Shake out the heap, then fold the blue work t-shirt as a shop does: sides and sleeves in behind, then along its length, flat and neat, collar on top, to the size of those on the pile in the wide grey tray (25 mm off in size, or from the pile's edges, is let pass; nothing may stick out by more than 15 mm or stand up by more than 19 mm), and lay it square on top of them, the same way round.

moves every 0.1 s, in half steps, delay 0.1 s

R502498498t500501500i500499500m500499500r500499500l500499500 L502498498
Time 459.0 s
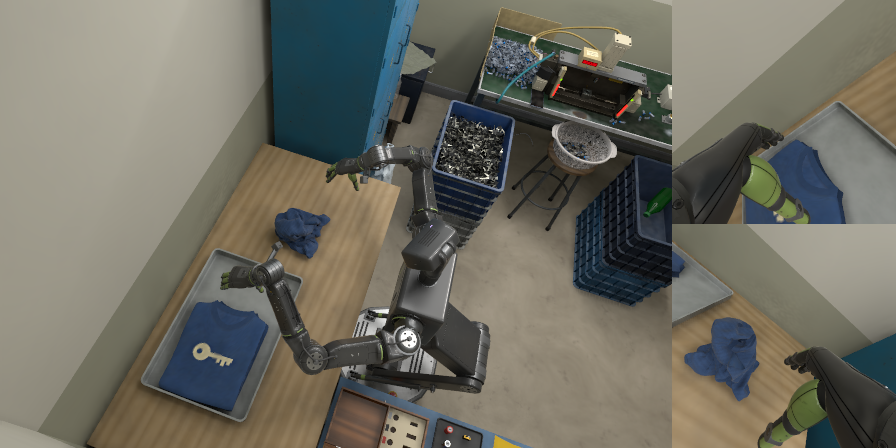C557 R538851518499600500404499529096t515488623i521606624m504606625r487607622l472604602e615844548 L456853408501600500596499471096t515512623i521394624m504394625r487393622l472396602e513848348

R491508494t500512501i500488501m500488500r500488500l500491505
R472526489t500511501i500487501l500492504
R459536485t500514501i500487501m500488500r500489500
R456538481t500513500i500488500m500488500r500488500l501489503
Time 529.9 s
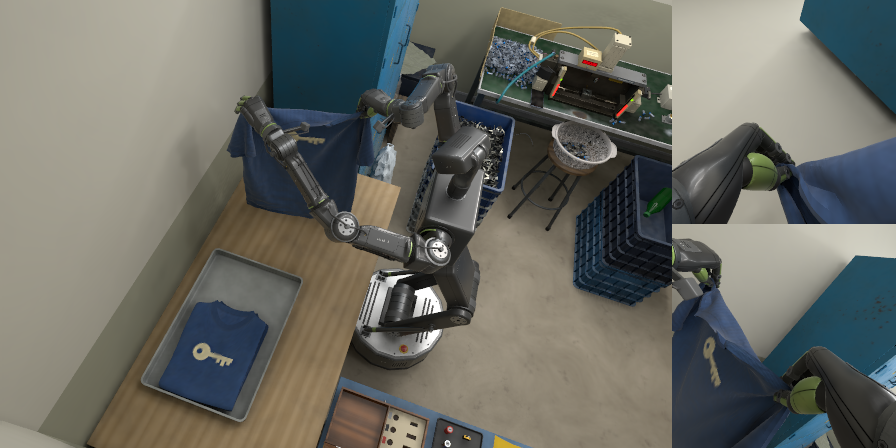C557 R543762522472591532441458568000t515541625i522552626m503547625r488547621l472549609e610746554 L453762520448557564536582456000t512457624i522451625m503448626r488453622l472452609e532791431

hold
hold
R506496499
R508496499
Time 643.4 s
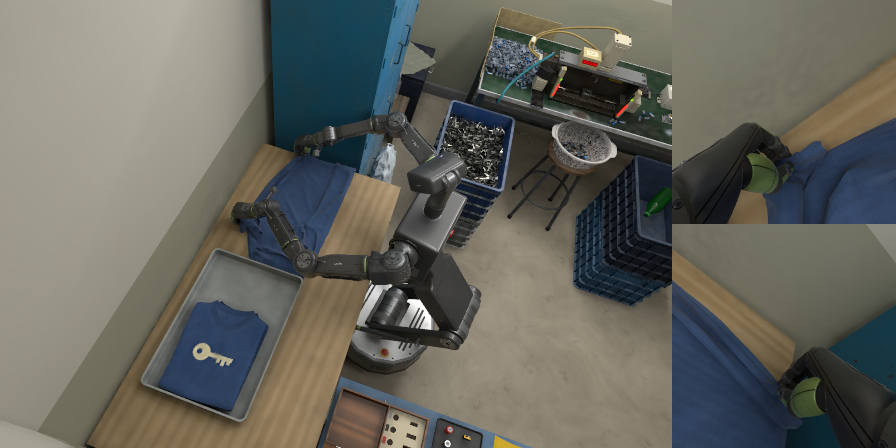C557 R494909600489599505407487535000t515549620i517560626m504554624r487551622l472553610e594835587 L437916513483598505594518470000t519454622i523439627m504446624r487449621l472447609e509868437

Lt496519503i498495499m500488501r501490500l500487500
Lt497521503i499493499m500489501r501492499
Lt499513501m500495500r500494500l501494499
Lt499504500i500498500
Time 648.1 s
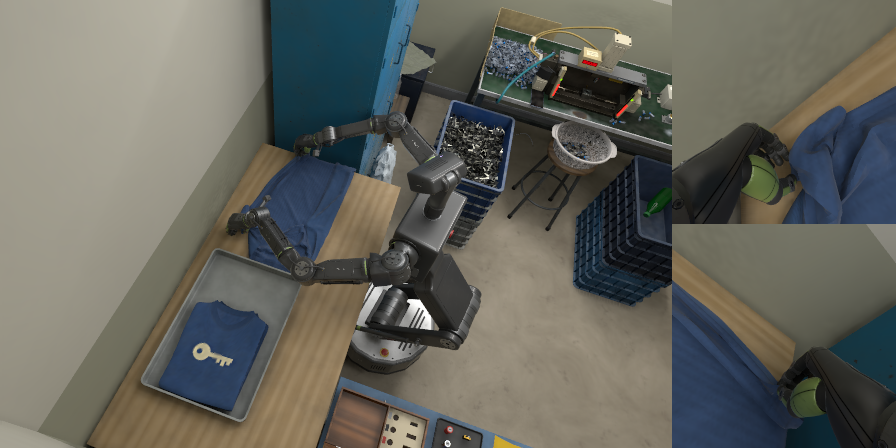C557 R494909600489599505407487535000t515549620i517560626m504554624r487551622l472553610e594835587 L437916499500600500594500465021t515471624i521435625m504435625r487434622l472433609e507865428

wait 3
L502500500
L502502500498500498500
L502504498
L502502498500500498500
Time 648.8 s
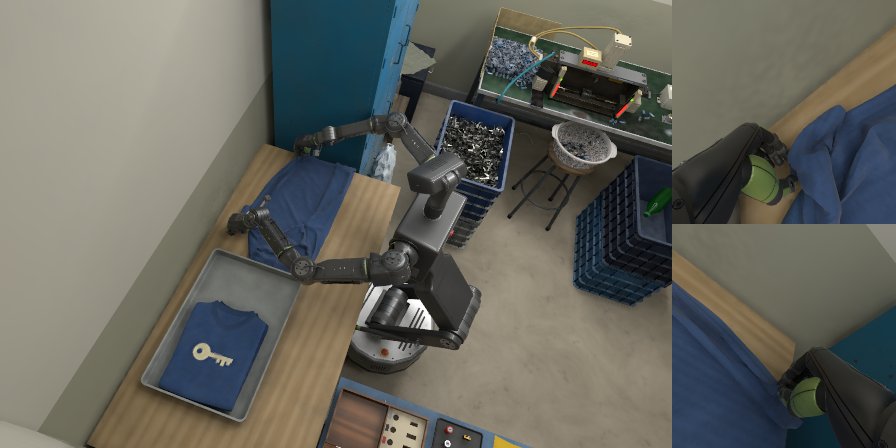C557 R494909600489599505407487535000t515549620i517560626m504554624r487551622l472553610e594835587 L437917499501600499594499465021t515471624i521435625m504435625r487434622l472433609e507865429

L504502497
L504502499
L502504498
hold
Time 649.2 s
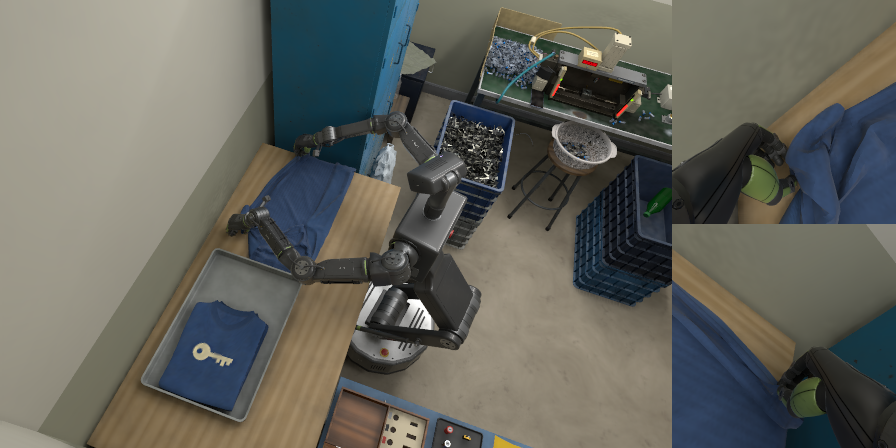C557 R494909600489599505407487535000t515549620i517560626m504554624r487551622l472553610e594835587 L438918499502600500594498465021t515471624i521435625m504435625r487434622l472433609e507865429

L502502500
L502502500
L502504498
L502502498
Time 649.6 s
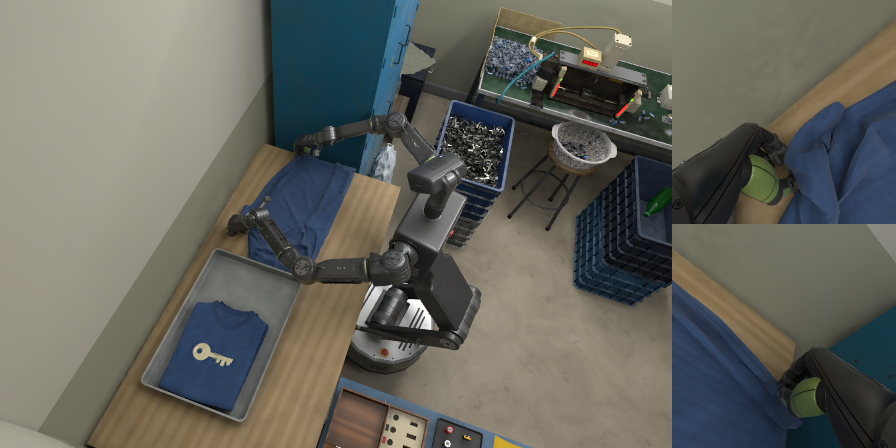C557 R494909600489599505407487535000t515549620i517560626m504554624r487551622l472553610e594835587 L437919499501600500594498465021t515471624i521435625m504435625r487434622l472433609e507866430

L502502500t500499500i500502500m500501500r500502500l500501500
L504504499t500496500r500506500l500505500
Lt501490498i500504499m500502499
Lt501484496i500508498m500504499l500504500
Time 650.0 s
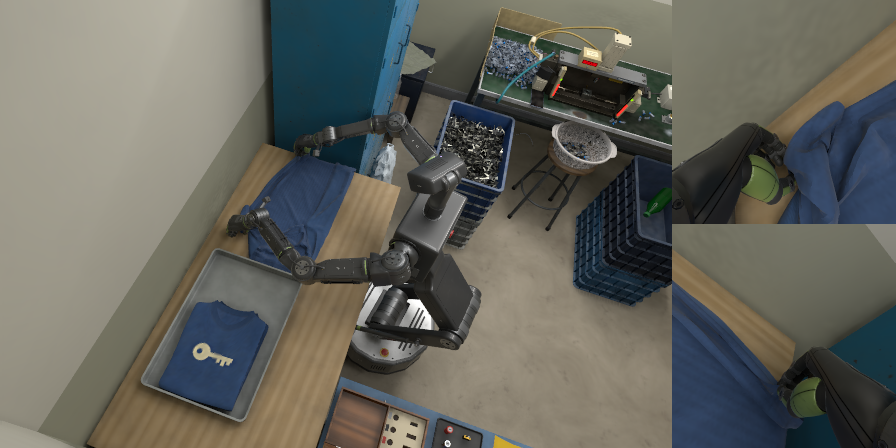C557 R494909600489599505407487535000t515549620i517560626m504554624r487551622l472553610e594835587 L437920499501600500594499465016t515467624i521436625m504436625r487439622l472436609e508866430

Lt501486496i500508498m500505499r500502500l500503500
Lt501490496i500507498r500502500
L504502497t501496499i500504499r500503500l500503500
Lt500500501i500503499
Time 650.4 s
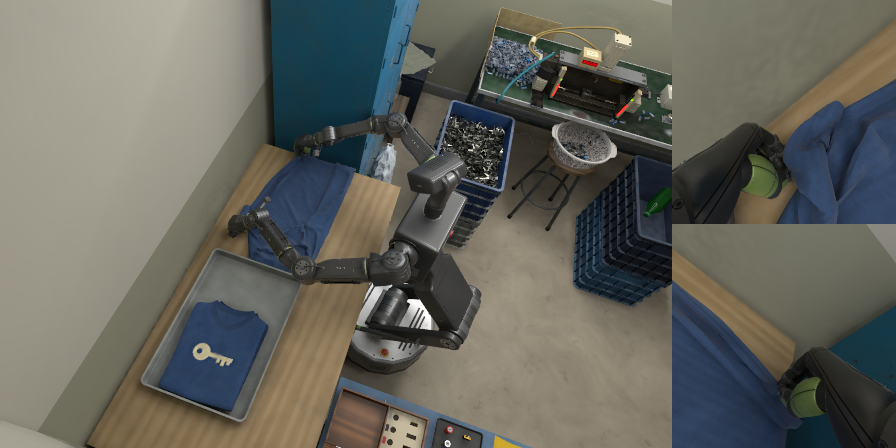C557 R494909600489599505407487535000t515549620i517560626m504554624r487551622l472553610e594835587 L437920499501600500594499465001t516457621i521441624m504441624r487442622l472440609e508866430

L504504497t500503501i500501500
Lt500505502m500500501r500501500l500502500
Li500500501r500501500
Lt500504501m500499501l501500500
Lt499505502i500499501r500496500l501496500
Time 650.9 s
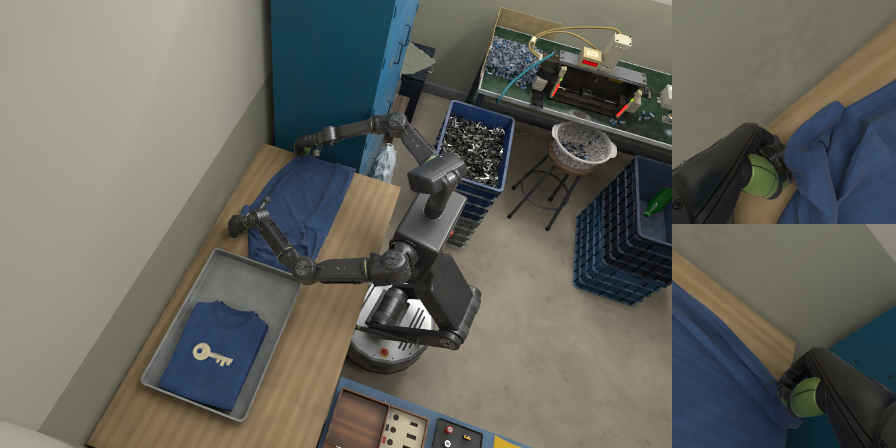C557 R494909600488599505407487535000t515549620i517560626m504554624r487551622l472553610e594835587 L437920499501600500594499465005t516462623i521442624m504441624r487444622l472442609e508866430

Lt500500501r500501500l501500500
Lt500495499i499500500m500501500r500501500l500501500
Lt501489496i499504498m500503499r500503500l500503500
L502504498t501488496i500505498m500504499
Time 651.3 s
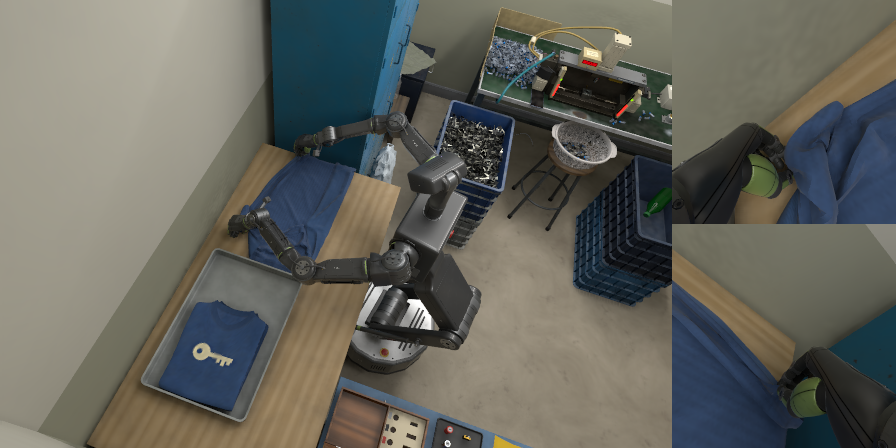C557 R494909600489599505407487535000t515549620i517560626m504554624r487551622l472553610e594835587 L438920499501600500594499465002t515459623i521442624m504442624r487444622l473442609e508866430

Lt502486495i500508498m500504499
Lt502484493i500509497m501504498
Lt503479490i499512496m501505498r500501500l500501500
Lt503478489i499514495r500502500
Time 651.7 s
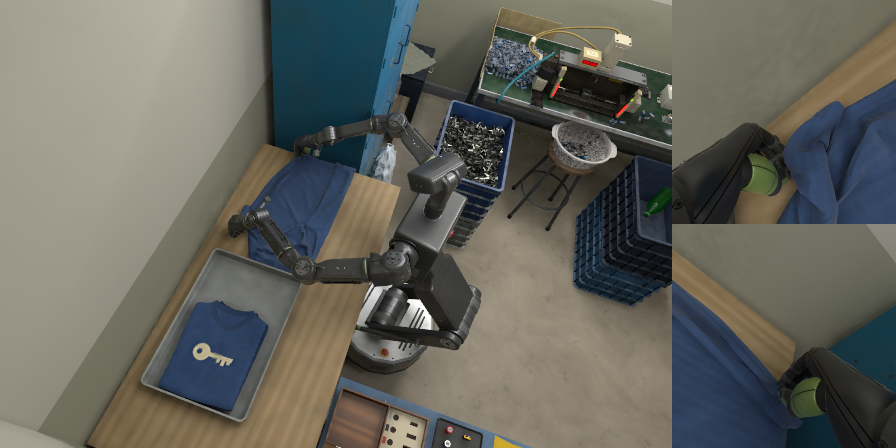C557 R494909600489599505407487535000t515549620i517560626m504554624r487551622l472553610e594835587 L437920499501600500594499465000t515456622i521442624m505447623r487445622l473443609e508866430

Lt503477488i499515494m500504499l500501500
Lt504476487i499516494l500501500
Lt504476487m500503499r500501500l500502500
Li499517494m500503499
Lt504475487
Li499517493m500503499r500501500
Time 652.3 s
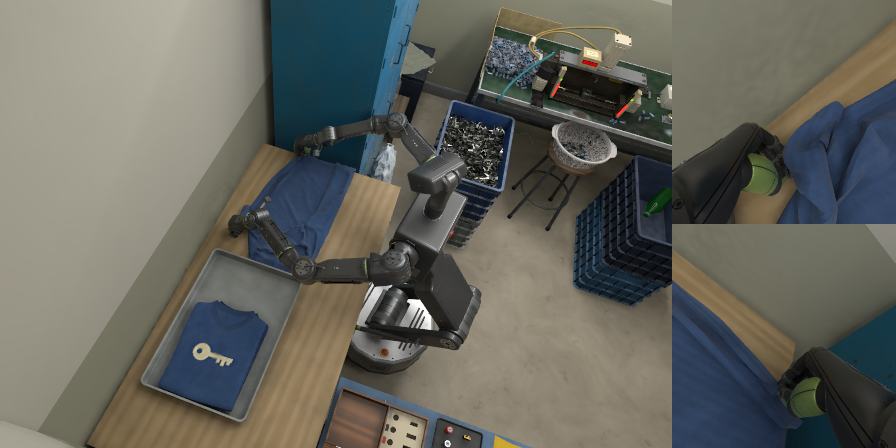C557 R494909600488599505407487535000t515549620i517560626m504554624r487551622l472553610e594835587 L438920499501600500594499465000t515455622i521442625m504449623r487448622l473446609e508866430

Li499518493m500504499l500501500
Lt504474486m500504498r500501500
Lr500501500
Lr500501500l500501500
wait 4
L495492495501502504500t504476487
L488484492504504509500
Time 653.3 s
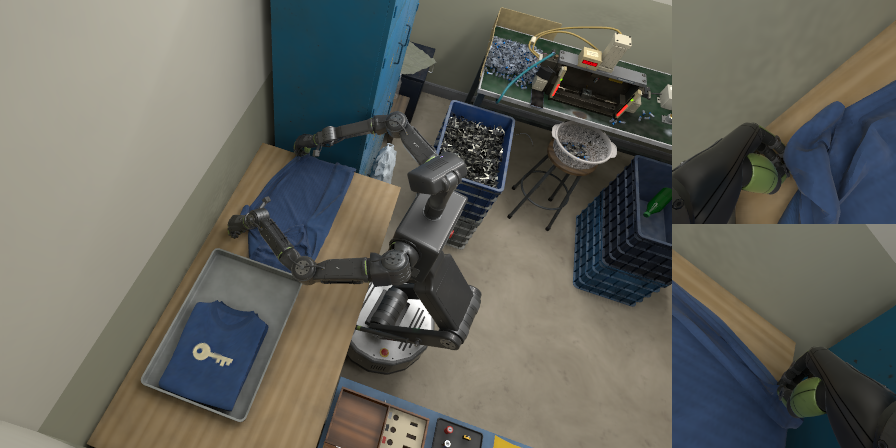C557 R494909600489599505407487535000t515549620i517560626m504554624r487551622l472553610e594836587 L437919499501600500594499465000t515453621i523442626m504449623r487449622l472447609e507866429

L486476488504504511500
L486474488504504513500i496519492m501505498
L482470491507506515500
L483470497509508517500i498515493
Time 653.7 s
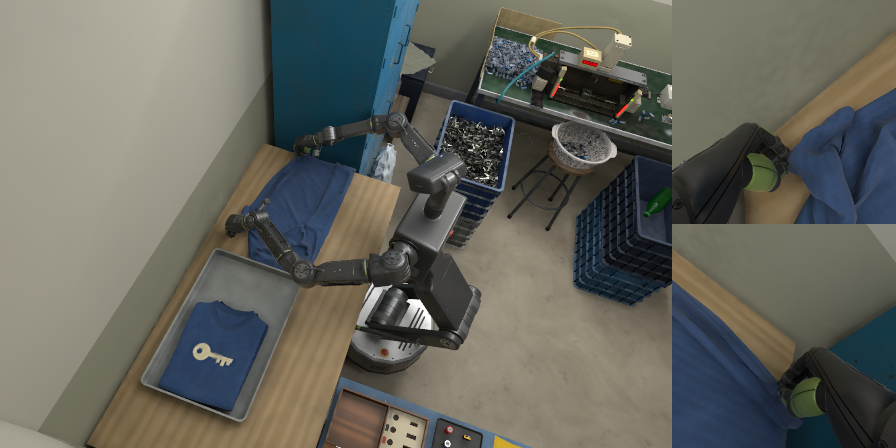C557 R494909600489599505407487535000t515549620i517560626m504554624r487551622l472553610e594835587 L433915497492600503592509462000t515446619i521446624m504447624r487449622l472447609e507865424

L482470499509508519500t504484490
L482472501509508519500
L490482500t504484491
hold
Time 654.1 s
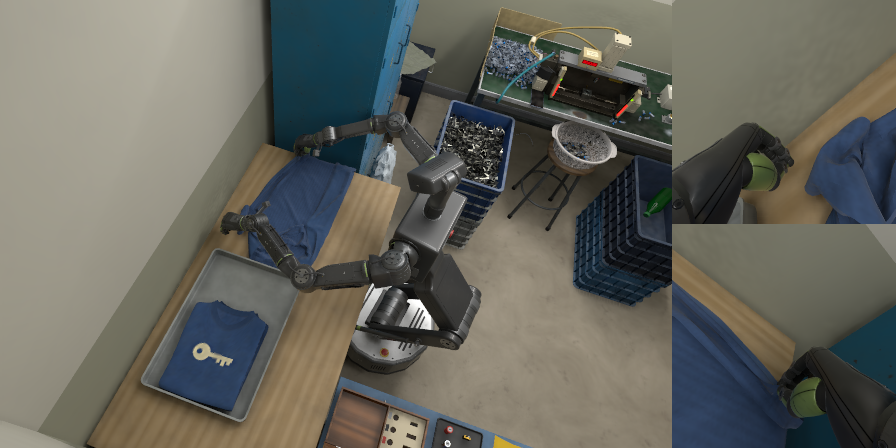C557 R494909600489599505407487535000t515549620i517560626m504554624r487551622l472553610e594835587 L428909497479597510587523457000t515445618i522446624m504447624r487449622l472447609e507866421

hold
L504498501499498496500t504486492i498513494m500506497l500499500
L508498501497496494500t502500498i499504498m500498500r500493500l499493501
L510498500497496492500t500522503i500490501m500492500r500486501l499487501
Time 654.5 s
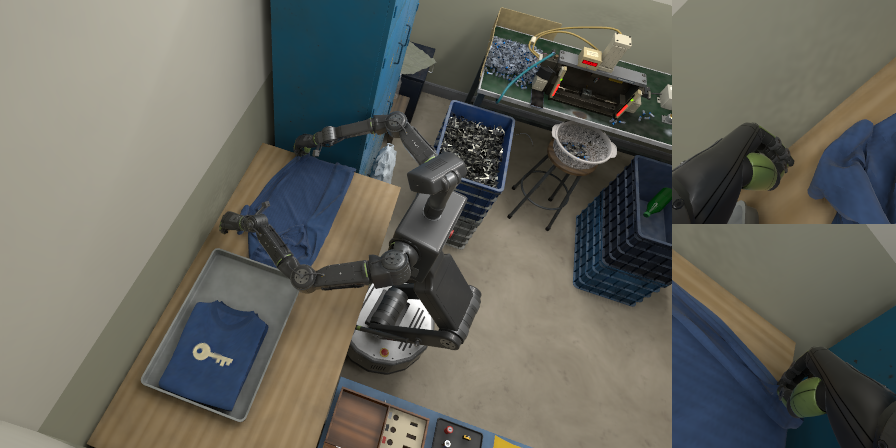C557 R494909600489599505407487535000t515549620i517560626m504554624r487551622l472553610e594835587 L429909497481598509589521458000t515445618i523446624m504447624r487448622l472445609e507865422

L508500501497496492500t499534505i501484502m499486502r500483500l500486500
L508498501497496492500t499532505i501484502m500487502r501490499l501487500
L509498503495496493500t499518502i499489501m500488501r500492499
L509500503496496491500r500495500l500494500
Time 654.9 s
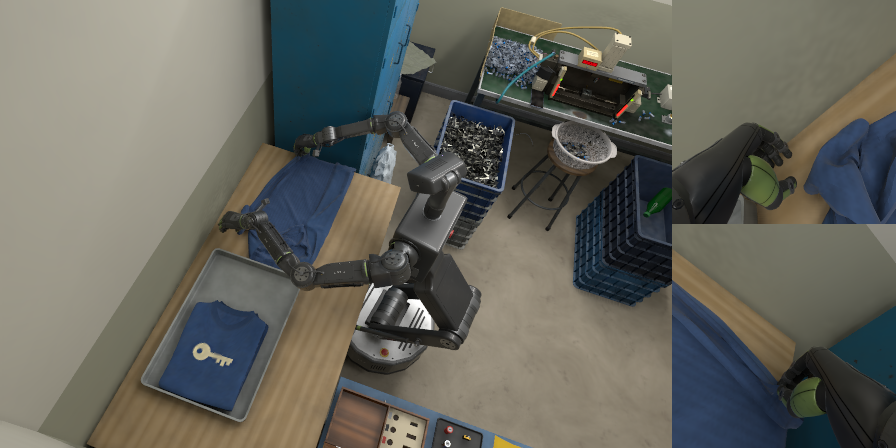C557 R494909600489599505407487535000t515549620i517560626m504554624r487551622l472553610e594835587 L430910497487599506591514461031t514477623i523429626m504433625r488432621l472429610e507864424

L508500501496496491500t501501501i498499500
L508500501497496492500
L508500501497498492500
L508504501497498494500t501499501i499501499
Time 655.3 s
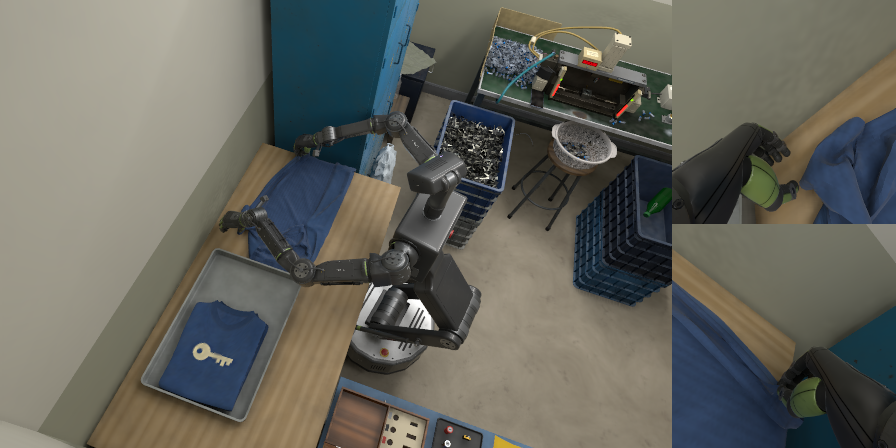C557 R494909600489599505407487535000t515549620i517560626m504554624r487551622l472553610e594835587 L432911498493600503592507463035t514479624i521428626m504428625r487428622l472426610e507863427

L506510501497498494500
L504514501497498494500i500500499
L504514501497498494500
L504514501497498494500
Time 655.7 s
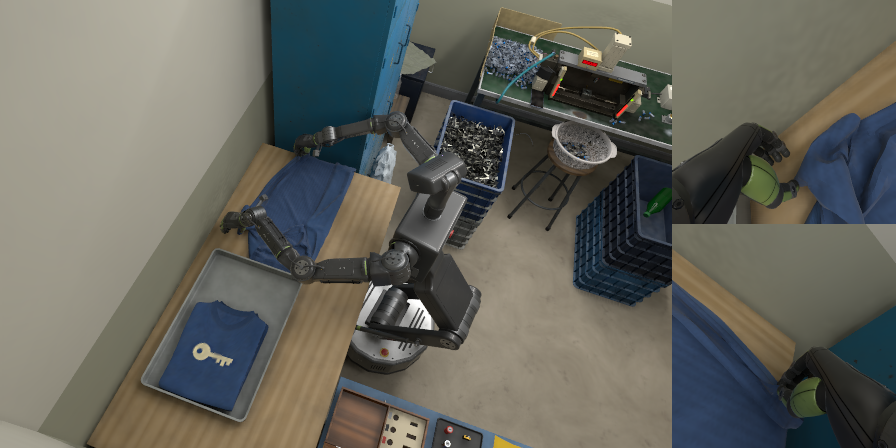C557 R494909600489599505407487535000t515549620i517560626m504554624r487551622l472553610e594835587 L433913498498600501593503464034t515478625i521429625m504428625r487428622l472426610e507864430

L506512501499498494500
L504506501
L504500499500500500500
L502498498
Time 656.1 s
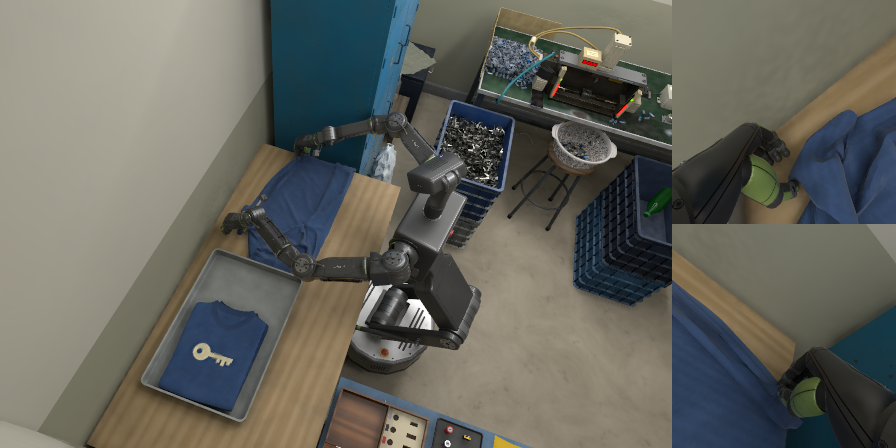C557 R494909600489599505407487535000t515549620i517560626m504554624r487551622l472553610e594835587 L434916499500600500594500465034t515478625i521429625m504428625r487428622l472426610e507864432

hold
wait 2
L504498499
L502500500500500498500
L502502498
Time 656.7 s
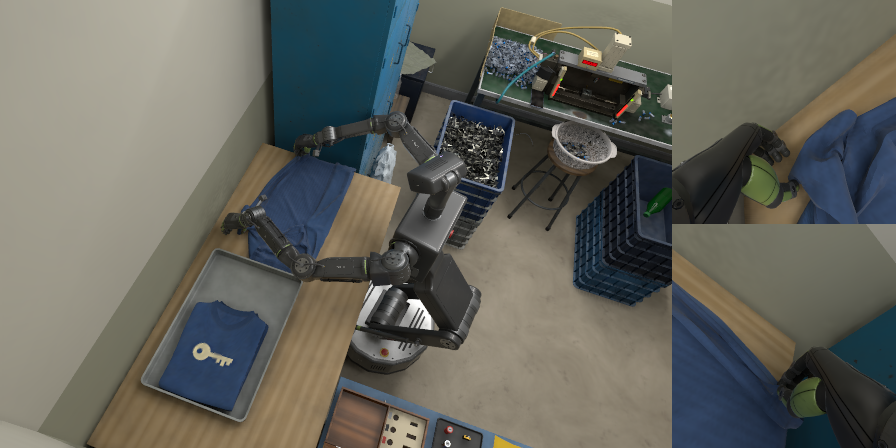C557 R494909600489599505407487535000t515549620i517560626m504554624r487551622l472553610e594835587 L433916498501600500594499465034t515478625i521429625m504428625r487428622l472426610e507864432

L502502500500500498500
L504504497
L502502498
L502502498
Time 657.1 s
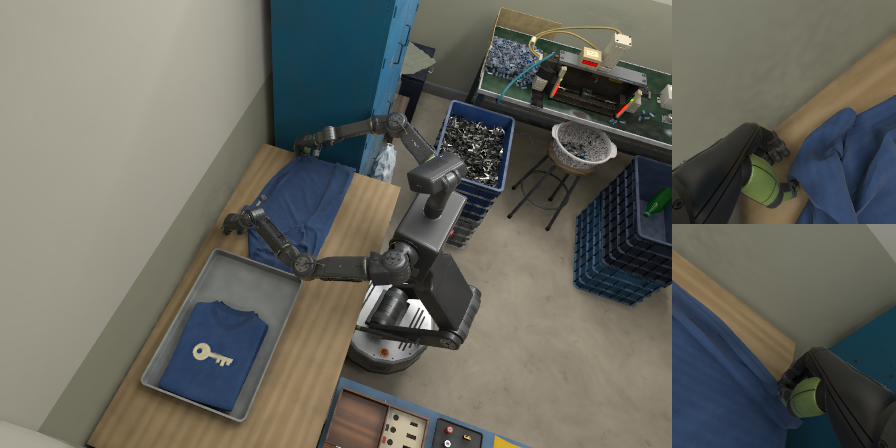C557 R494909600489599505407487535000t515549620i517560626m504554624r487551622l472553610e594835587 L433917498502600500594498465034t515478625i521429625m504428625r487428622l472426610e507864433

L502502500
L504502499
L504502499
L502502500
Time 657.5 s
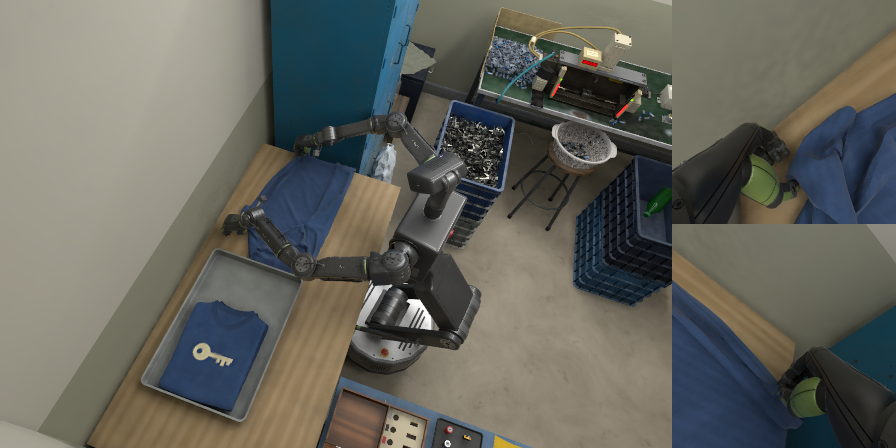C557 R494909600489599505407487535000t515549620i517560626m504554624r487551622l472553610e594835587 L434918498502600500594498465034t515478625i521429625m504428625r487428622l472426610e507865433

L502502498
L502502500
L502502500t500499500r500503500l500504500
L504502499t500494499i500502500m500501500r500505500l500505500
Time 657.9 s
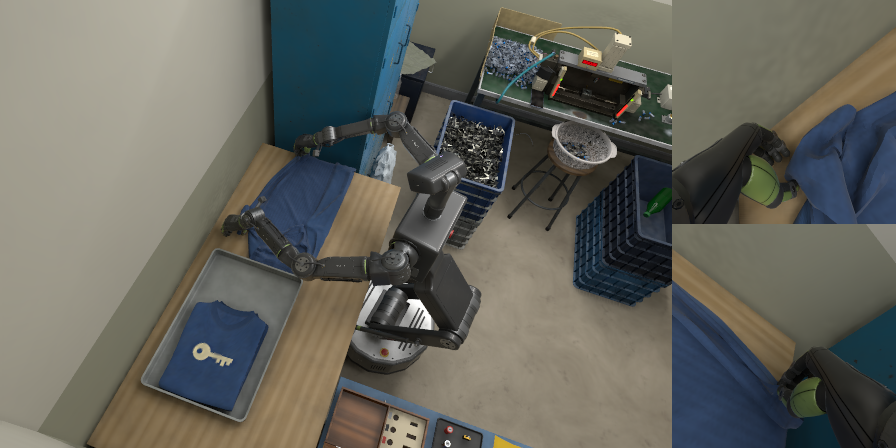C557 R494909600489599505407487535000t515549620i517560626m504554624r487551622l472553610e594835587 L433919498502600500594498465034t515478625i521429625m504428625r487429622l472427610e508865433

L504502499t500498500m500503500r500502500l501502500
L504502499t500493499i500503500m500502500r500503500l501503500
L504504499t501488497i500506499m501504499r500503500
Lt502480494i499511498m501505499l500503500
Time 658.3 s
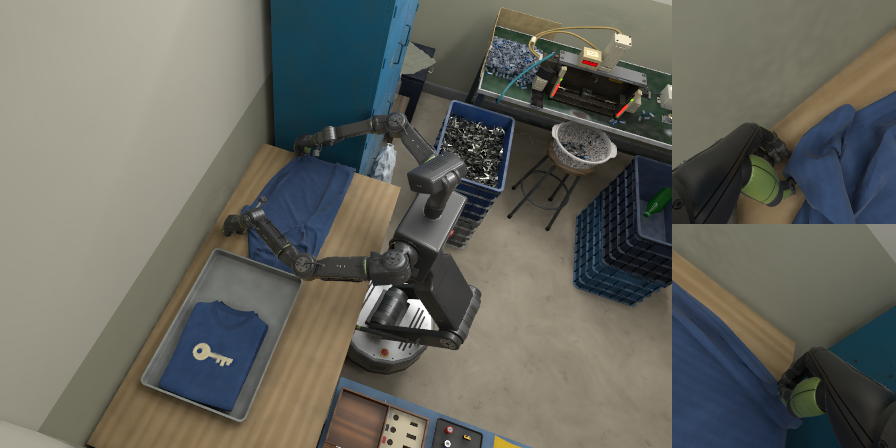C557 R494909600489599505407487535000t515549620i517560626m504554624r487551622l472553610e594835587 L433919499501600500594499465024t515470623i521431625m504431625r487433622l473431610e508865433

L506504499t502482494i499511497m500506498r500503500l500503500
Lt500492498i500506499m500504499r500503500l500503500
L504502497t499506503i500499501m500500501r500503500l500503500
L504502497t499510504i500497501r500503500l500503500
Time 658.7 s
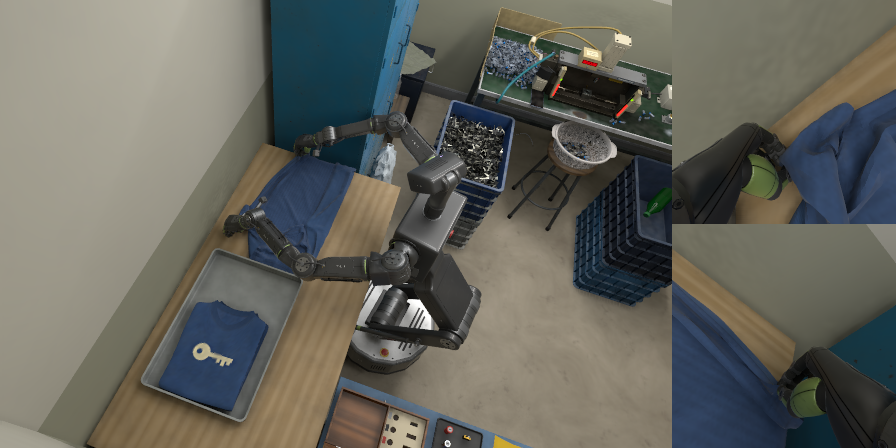C557 R494909600489599505407487535000t515549620i517560626m504554624r487551622l472553610e594835587 L434920499501600500594499465004t516457620i521440623m504436624r487437622l473435610e508866433

Lt499509503i500497501m500499501l500503500
L502504498t499506502r500502500
Li500497501
Lt500504501m500499501r500499500l500499500
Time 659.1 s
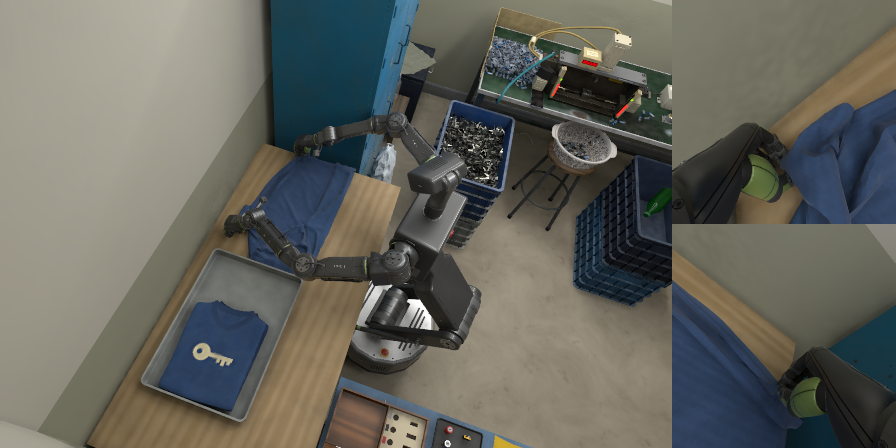C557 R494909600489599505407487535000t515549620i517560626m504554624r487551622l472553610e594835587 L434920499501600500594499465012t516465623i520438624m504436624r488440622l473438610e508866433

L504504499t499505501i501499501m500501501r500497500l500497500
L506504499t500499500m500499501r500499500l500500499
Lt501491498i500502500m500501500r500501500
Lt501485496i500505499m500502499
Lt501485495i499507498m500504499r500502500l500501500
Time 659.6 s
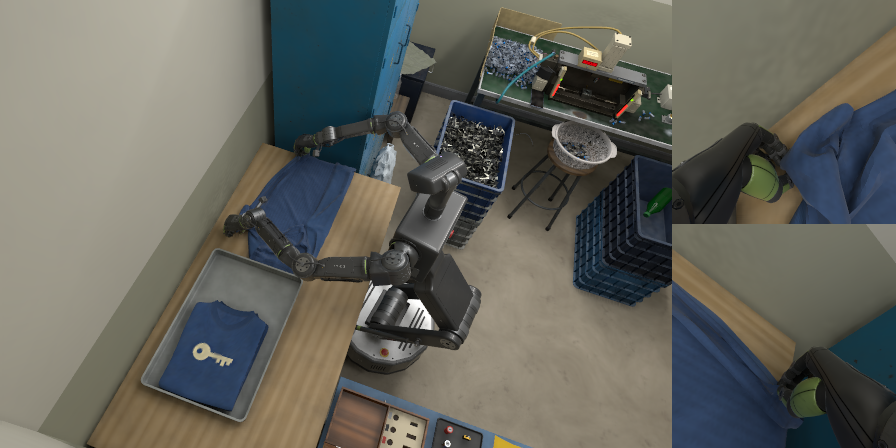C557 R494909600489599505407487535000t515549620i517560626m504554624r487551622l472553610e594835587 L434920499501600500594499465009t516461622i521438624m504437625r488439622l473437609e508866433

L506504499t501487495i500508498m500505499r500502500l500501501
Lt502487494i500509497m500505499r500502500l500502501
L506502499t502484492i500512496m500505498r500502500l500502500
L506504501t502483491i499513495m500505498r500502500l500502500
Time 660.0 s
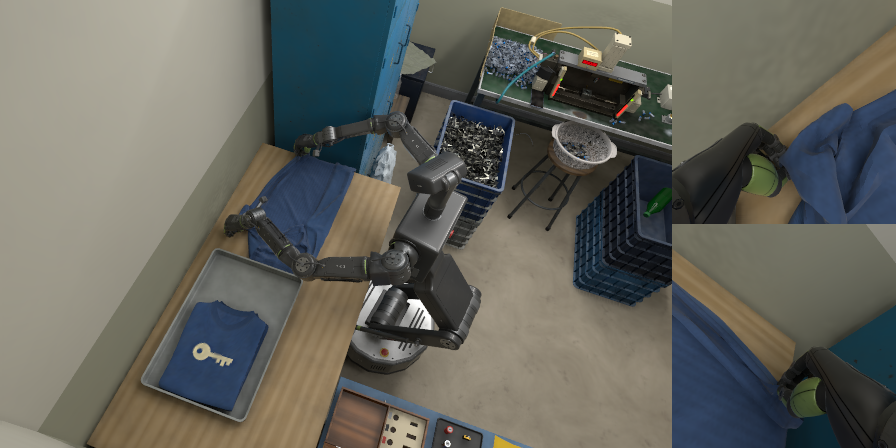C557 R494909600489599505407487535000t515549620i517560626m504554624r487551622l472553610e594835587 L434920499501600500594499465000t516454620i521440624m504441624r488441622l472439610e508866433

L506504501t502481490i499514495m500505498
L506504501l500501500
Lt503481490i499515494r500501500l500501500
L506504501i499516494m501505498l500501500
